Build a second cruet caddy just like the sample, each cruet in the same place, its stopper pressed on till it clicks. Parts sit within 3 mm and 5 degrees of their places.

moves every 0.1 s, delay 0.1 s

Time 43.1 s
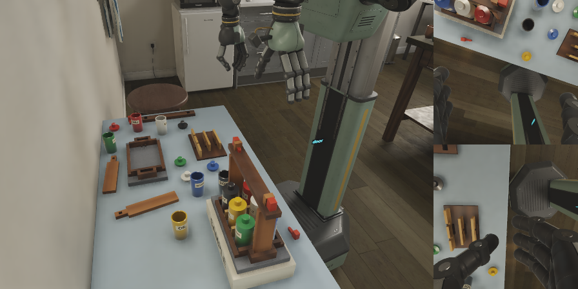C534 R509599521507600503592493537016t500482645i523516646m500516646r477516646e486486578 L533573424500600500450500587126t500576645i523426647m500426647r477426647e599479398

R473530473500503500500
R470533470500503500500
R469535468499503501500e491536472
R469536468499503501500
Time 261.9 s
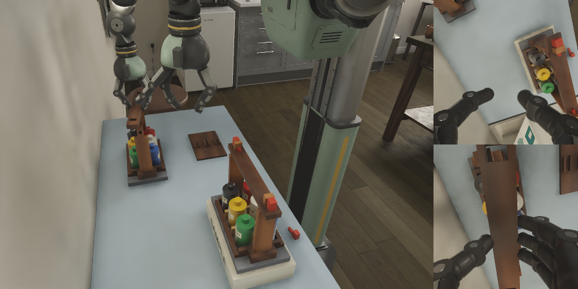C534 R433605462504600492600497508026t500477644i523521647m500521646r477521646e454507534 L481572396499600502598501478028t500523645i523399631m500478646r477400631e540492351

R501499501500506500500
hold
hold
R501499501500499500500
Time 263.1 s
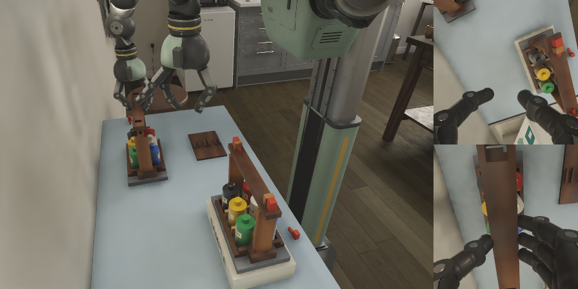C534 R433607462504600495596497527026t500477644i523521647m500521646r477521646e454507531 L481572396499600502598501478028t500523645i523399631m500478646r477400631e540492351

R501505501500500501500
R501505501
R501505501
R501505502
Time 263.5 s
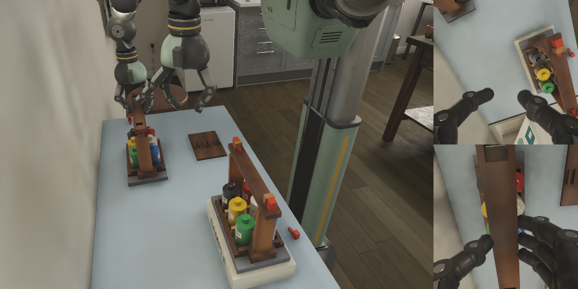C534 R433609462504600495596498527026t500477644i523520647m500521646r477521646e454508531 L481572396499600502598501478028t500523645i523399631m500478646r477400631e540492351

R501505502
R501505502
R501504501
R501504501
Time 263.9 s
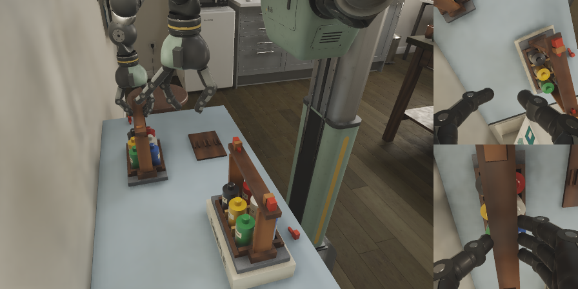C534 R433612462504600495596498527026t500477644i523520647m500521646r477521646e454510530 L481572396499600502598501478028t500523645i523399631m500478646r477400631e540492351

R501505501
R501505502
R501505502
R501505501
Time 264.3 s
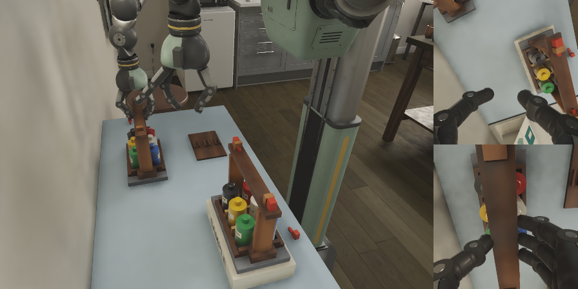C534 R433614462504600495596498527026t500477644i523520647m500521646r477521646e453511530 L481572396499600502598501478028t500523645i523399631m500478646r477400631e540492351

R501505501
R501504501
hold
hold
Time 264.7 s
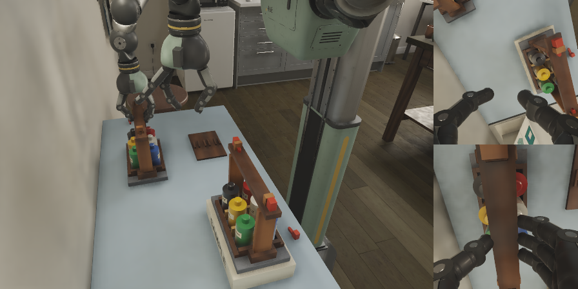C534 R433616462504600495596498527026t500477644i523520647m500521646r477521646e453512530 L481572396499600502598501478028t500523645i523399631m500478646r477400631e540492351

Rt500516494i500491497m500490497r500491497
Rt500506498i500497499m500497499r500497499
Rt500499500i500501500m500501500r500501500
hold
Ri500501500m500501500r500501500
Rt500499500i500501500m500501500r500501500
Rt500498500i500503500m500503500r500503500
Rt500497500i500503500
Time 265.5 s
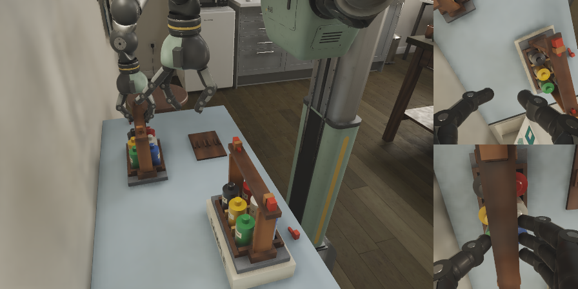C534 R433616462504600495596498527032t500474645i523523647m500523647r477523646e453512530 L481572396499600502598501478028t500523645i523399631m500478646r477400631e540492351

Rt500491502i500513502m500509502r500512502
Rt500477505i500537502m500523504r500537503
Rt500462503i500562491m500537503r500555496
Rt500459499i500557486m500537499r500558486
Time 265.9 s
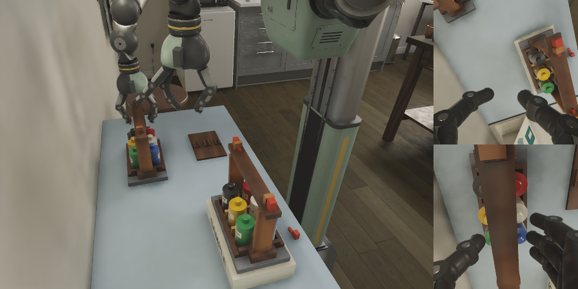C534 R433616462504600495596498527073t500454649i523558649m500545651r477557650e453512530 L481572396499600502598501478028t500523645i523399631m500478646r477400631e540492351

Rt500472497i500543481m500529496r500539484
Rt500484496i500520488r500521489
Rt500492497i500511492r500511493
Rt500496498r500508494
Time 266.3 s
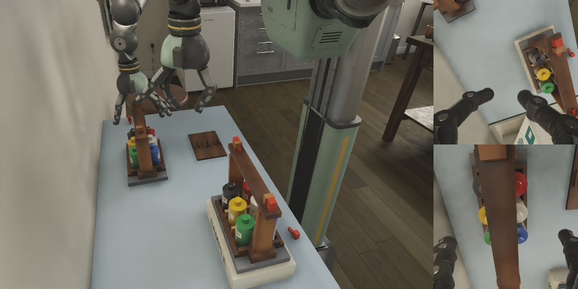C534 R433616462504600495596498527126t500426646i523600632m500573647r477598633e453512530 L481572396499600502598501478028t500523645i523399631m500478646r477400631e540492351

R501498502t500500498m500499499e501496496
R501493502t500504499m500495499r500503497e501494499
R500488503t500507499m500492499
R498485508t500509500m500491500
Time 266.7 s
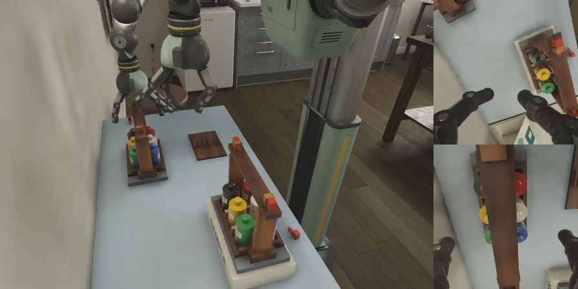C534 R433614463504600495596498527121t500429645i523602630m500568647r477601631e454510530 L481572396499600502598501478028t500523645i523399631m500478646r477400631e540492351

R495482515t500510500m500490500
R491484523500500499500t500509500m500489500
R489490529t500507499m500489500
R487495532501500500500t500506499m500489500
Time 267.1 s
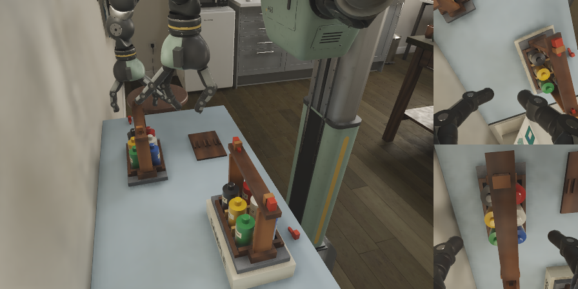C534 R429608471504600495596497527098t500440645i523602630m500555647r477599632e454506538 L481572396499600502598501478028t500523645i523399631m500478646r477400631e540492351

R487499534t500506499m500489500
R487503534t500507500m500488500
R486505534501500499500t500508500m500488500
R486506533t500509500m500488500e501500512
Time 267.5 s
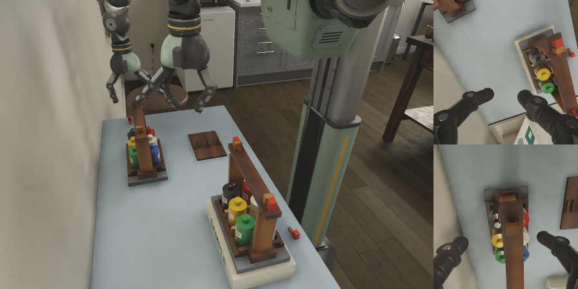C534 R423609486505600496596496527077t500447645i523602630m500542647r477599632e454506547 L481572396499600502598501478028t500523645i523399631m500478646r477400631e540492351

R487507533501500500500t500509500m500488500
R487507533t500509500m500488500
R487509532501500500500t500509500m500488500
R487510532t500509500m500495500e500512513
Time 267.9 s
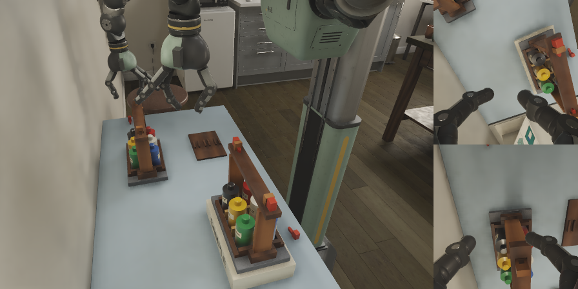C534 R416613501505600498596496527051t500458645i523602630m500526647r477599632e455507554 L481572396499600502598501478028t500523645i523399631m500478646r477400631e540492351

R487510532501500500500t500510500m500495500e500514514
R487511532502499500500t500511500m500497500e500512510
R487512531t500512500m500497500
R489513530501500500500t500512500e500515508
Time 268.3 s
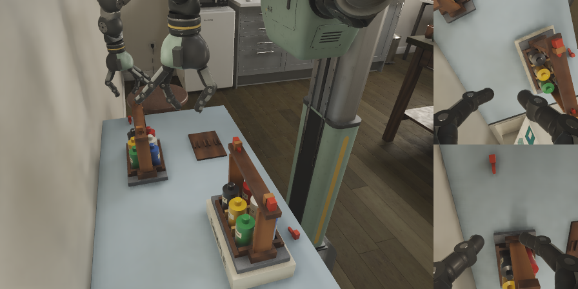C534 R410618513506600499596495528038t500468645i523602630m500523647r477599632e455512559 L481572396499600502598501478028t500523645i523399631m500478646r477400631e540492351

R488515530t500505499i500499501m500490498r500502498e500518509
R488517530501500500500t500501500i500500499m500499500r500503497
R489519528t500502500m500501500
R490521525t500503500i500501499r500503498e499519501
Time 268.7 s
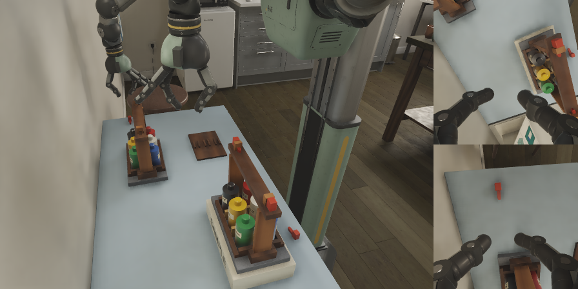C534 R404627527506600500596494528029t500474645i523600632m500520646r477599633e455518563 L481572396499600502598501478028t500523645i523399631m500478646r477400631e540492351

R491523522501500500500i500502498e499524497
R494524517r500504496e498520493
R497523512i500504497r500502498e497516492
R499520507e499515493
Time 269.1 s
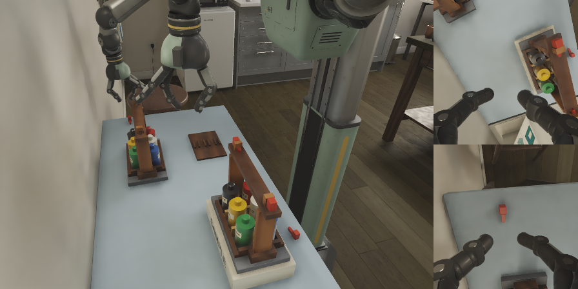C534 R401636533507600501596493528028t500476645i523600632m500522646r477602630e455526562 L481572396499600502598501478028t500523645i523399631m500478646r477400631e540492351

R500516503i500503497
R500513500i500501499
R501511500
R502507500
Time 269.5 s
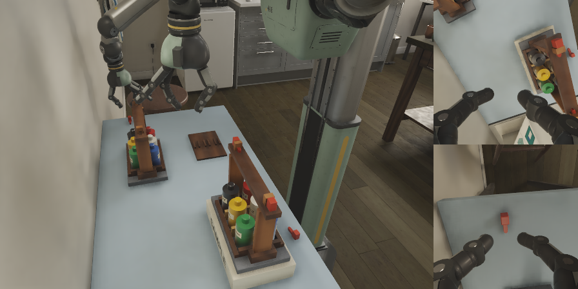C534 R401643534507600501596493527028t500476645i523603629m500522646r477602629e454531560 L481572396499600502598501478028t500523645i523399631m500478646r477400631e540492351

hold
R501499500
hold
R501501500
R502510501501500500500
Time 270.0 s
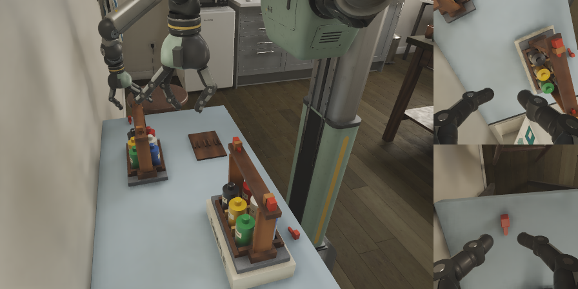C534 R401644534506600501596494527028t500476645i523603629m500522646r477602629e454532560 L481572396499600502598501478028t500523645i523399631m500478646r477400631e540492351

R503521502
R503525501
R502523501t500502500m500499500
R501517501t500505500m500496500
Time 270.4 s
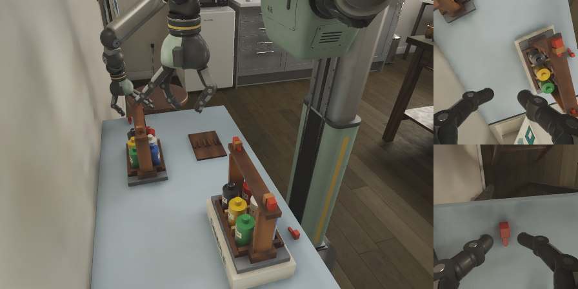C534 R401654534507600502596493528027t500477645i523603629m500521646r477602629e455538556 L481572396499600502598501478028t500523645i523399631m500478646r477400631e540492351

R502511501
R502505501t500505500m500496500
Rt500505500m500496500
Rt500505500m500496500
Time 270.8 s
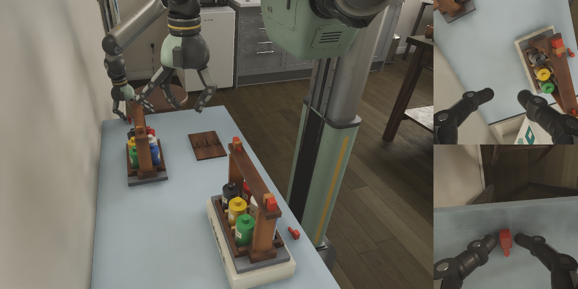C534 R402657534507600502596493527018t500482645i523603629m500517646r477602629e455541554 L481572396499600502598501478028t500523645i523399631m500478646r477400631e540492351

Rt500505500m500496500
Rt500505500m500495500
Rt500505500m500495500
Rt500507497i500498502m500488495r500498502
Rt500515492i500494505m500476487r500494505
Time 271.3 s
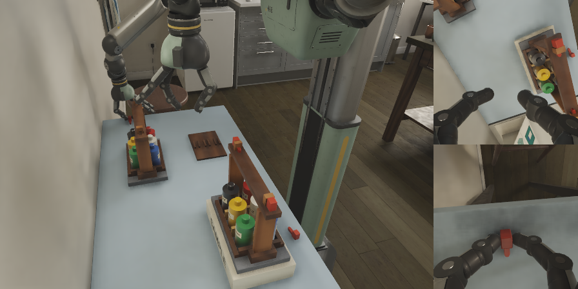C534 R401657534506600502596493527011t500486645i523603629m500514647r477602629e455541555 L481572396499600502598501478028t500523645i523399631m500478646r477400631e540492351

Rt500522488m500467480
R501499500t500521489i500494505r500494505
R501496500t500521489i500494505r500494505
R502490500i500494505r500493505
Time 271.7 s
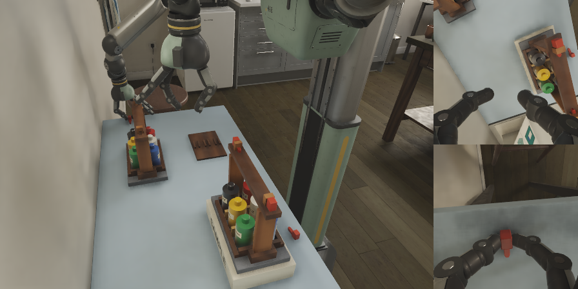C534 R401657534506600502596493527008t500487644i523597634m500512646r477596635e455541555 L481572396499600502598501478028t500523645i523399631m500478646r477400631e540492351

R503478497i500493505r500493505
R506463493
R510451484r500495503
R515447475i500498501
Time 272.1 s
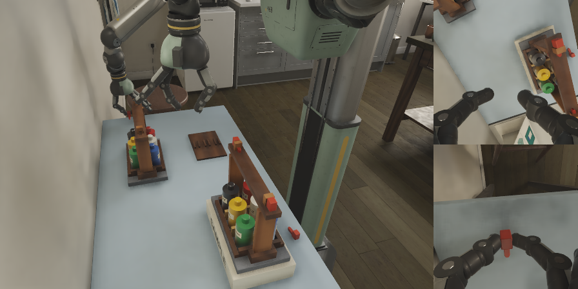C534 R403645532506600502596494527008t500487644i523589640m500512646r477589640e455530561 L481572396499600502598501478028t500523645i523399631m500478646r477400631e540492351

R519446468i500497502
R521449464i500497502r500497501
R522450462
R524451459i500499500r500497502e499472488
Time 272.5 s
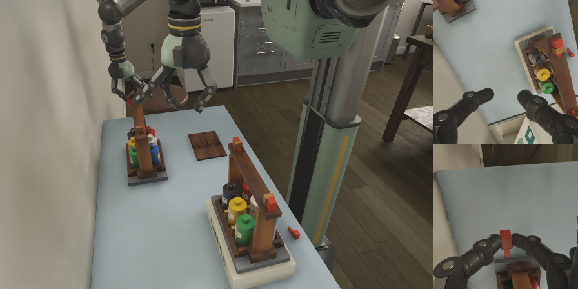C534 R411623518505600502596494528008t500487644i523586642m500512646r477584642e455518562 L481572396499600502598501478028t500523645i523399631m500478646r477400631e540492351

R524455458r500495502e499470482
R524462459e499471476
R521477465500501499500i500497502r500498501e499479477
R514497476i500495502r500498501e498493481
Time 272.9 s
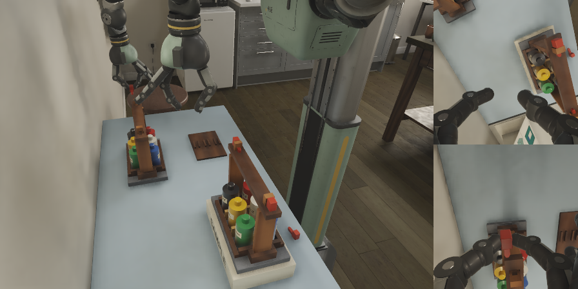C534 R422604499506600502596494527008t500487644i523585642m500512646r477579645e455506555 L481572396499600502598501478028t500523645i523399631m500478646r477400631e540492351

R508511488
R503514497
R501511501i500497501
hold
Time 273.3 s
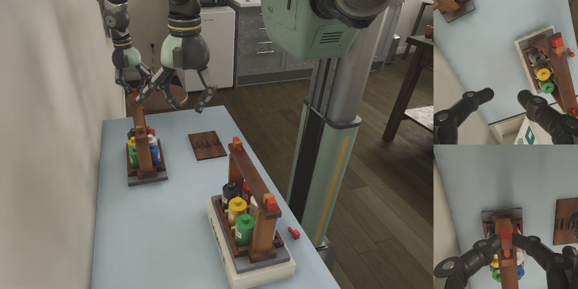C534 R423609495506600502596493526008t500487644i523580644m500512646r477578645e454508552 L481572396499600502598501478028t500523645i523399631m500478646r477400631e540492352

hold
hold
hold
hold
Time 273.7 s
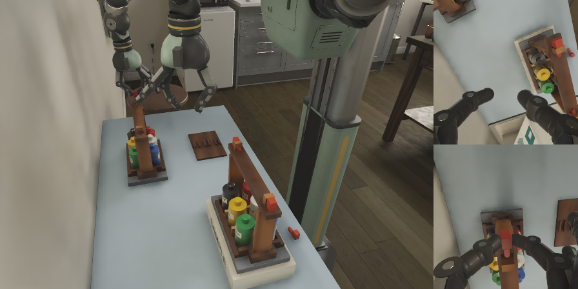C534 R423610495506600502596493527008t500487644i523578645m500512646r477578645e454508552 L481572396499600502598501478028t500523645i523399631m500478646r477400631e540492351

hold
R501499500
R501499500
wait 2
R501501500
R501502499
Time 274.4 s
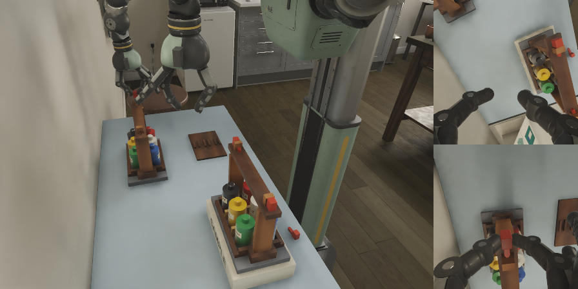C534 R423610495506600502596493527008t500487644i523578645m500512646r477578645e454509552 L481572396499600502598501478028t500523645i523399631m500478646r477400631e540492351

R502504498
R502504498500499500500
R502503497
R503501496
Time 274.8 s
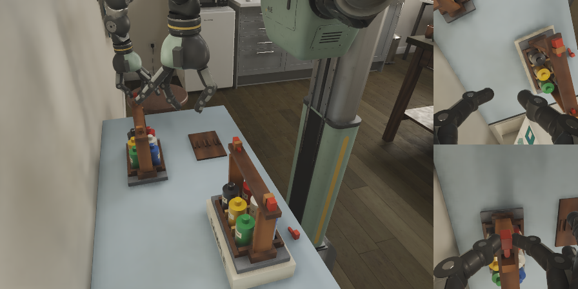C534 R424611494506600502596493527008t500487644i523578645m500512646r477578645e454510550 L481572396499600502598501478028t500523645i523399631m500478646r477400631e540492351

R503499495
R503500495
R502500495
R502500496
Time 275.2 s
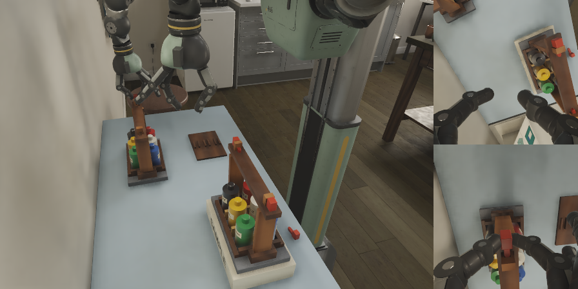C534 R424612491506600502596493527007t500487644i523578645m500512646r477578645e453510548 L481572396499600502598501478028t500523645i523399631m500478646r477400631e540492351

R503500495
R503500495
R503500495
R503500495
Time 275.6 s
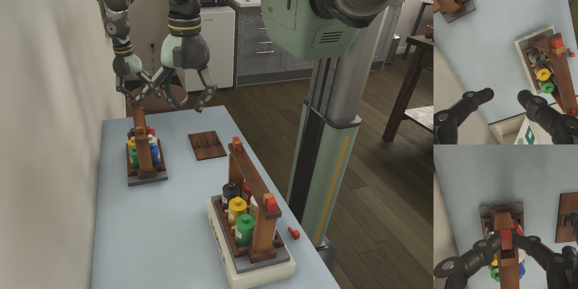C534 R425612489507600502596493527007t500487644i523578645m500512646r477578645e453510547 L481572396499600502598501478028t500523645i523399631m500478646r477400631e540492351

R503500494
R503500494
R503500495
R502500496
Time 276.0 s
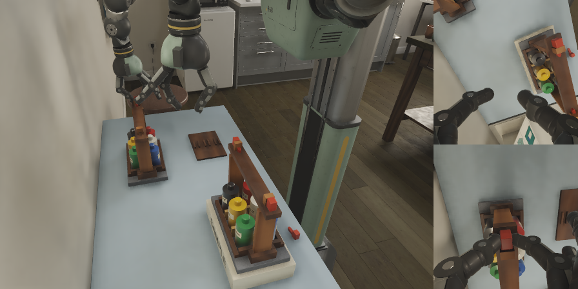C534 R426612487507600502596493527007t500487644i523578645m500512646r477578645e453510545 L481572396499600502598501478028t500523645i523399631m500478646r477400631e540492351

hold
hold
hold
Rt500520490m500469482
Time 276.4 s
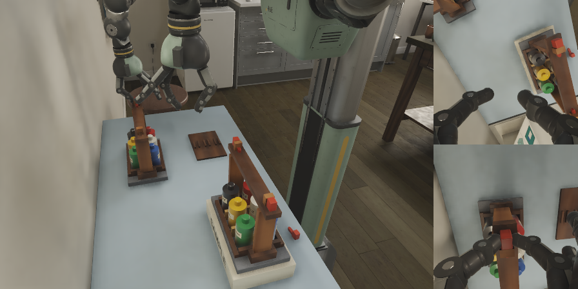C534 R426612486507600502596493527010t500486644i523578645m500514646r477578645e453510544 L481572396499600502598501478028t500523645i523399631m500478646r477400631e540492352

Rt500510496m500484493
Rt500499500m500499500
R501500500m500501500
Rt500499500
hold
Rt500499500m500500499
Rt500497500m500501500
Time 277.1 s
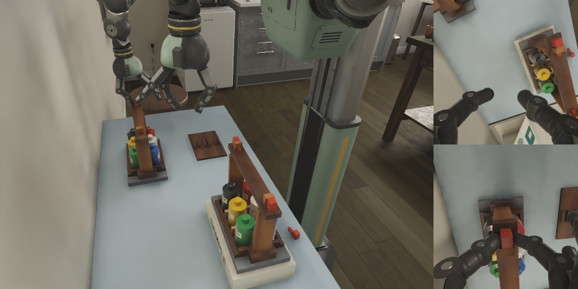C534 R426612486507600502596493528012t500485644i523578645m500515646r477578645e453510544 L481572396499600502598501478028t500523645i523399631m500478646r477400631e540492351

Rm500502500
Rm500501500
Ri500509495m500501500r500509495
Rt500499500i500513493r500514492
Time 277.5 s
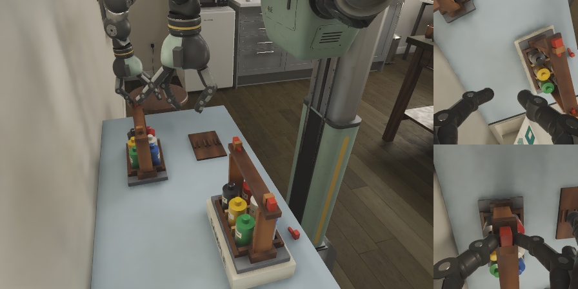C534 R426612486507600502596493528016t500483644i523582643m500516646r477582643e453510544 L481572396499600502598501478028t500523645i523399631m500478646r477400631e540492351

Rr500514492
R501495501t500496500i500509494m500504500r500510494 L505501502500505500500t500497500m500503500r500498498e501497501
R501487501t500496500i500509494r500509493 L512504505500513501500t500495499i500499499m500508498e507491501
R504476505500500501500t500496500i500510493r500509493 L517506506499524501500t500499500i500498498m500501500e510484503
